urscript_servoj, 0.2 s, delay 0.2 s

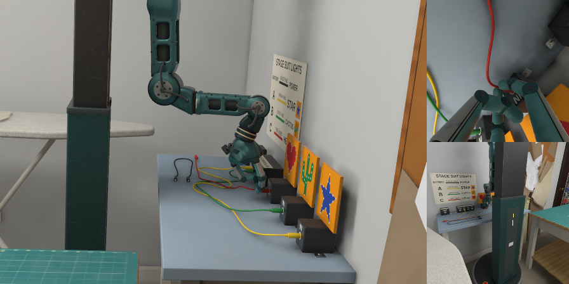R joints 15 -4 95 -4 -110 -12, 355 -70 33, 35 -2 -94, 93 -6 35, 16, tips 0 30 104, 9 5 149, -8 4 148. Torso joints 812. Base. Camera -55 -1554 491, 18 96 -21, 98 -17 7
servoj([0.2594, -0.0750, 1.6612, -0.0691, -1.9194, -0.2131])
rq_move(228)
set_thumb([0.000, 0.030, 0.104])
set_index([0.009, 0.005, 0.149])
set_middle([-0.008, 0.004, 0.148])
set_torso([0.812])
set_base([0.000, 0.000, 0.0000])

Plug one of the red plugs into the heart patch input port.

servoj([0.2614, -0.0953, 1.6933, -0.0676, -1.9039, -0.2174])
rq_move(233)
set_thumb([0.000, 0.029, 0.104])
set_index([-0.006, -0.004, 0.139])
set_middle([0.007, -0.004, 0.139])
set_base([0.000, 0.000, 0.0002])
